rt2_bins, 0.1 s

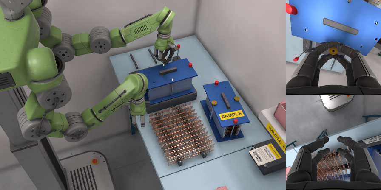R 393 -159 115, 0 -1 -100, 31 95 -1, 21, tips 18 -18 147, 18 18 146, -18 18 146, -18 -18 147. L 612 82 216, 0 0 -100, -96 -28 0, 0, tips 19 6 147, 18 -5 147, -18 -6 146, -18 5 146. Base. Camera 163 -972 1278, 20 62 -76, 94 -33 -3

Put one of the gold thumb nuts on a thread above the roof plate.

0 128 128 128 128 128 128 212 128 128 128 128 128 128 128 128 128 128 128 128 128 127 126 128 128 133 255 128 128 128 128 128 128 128 128 128 128 128 128 128 128 128
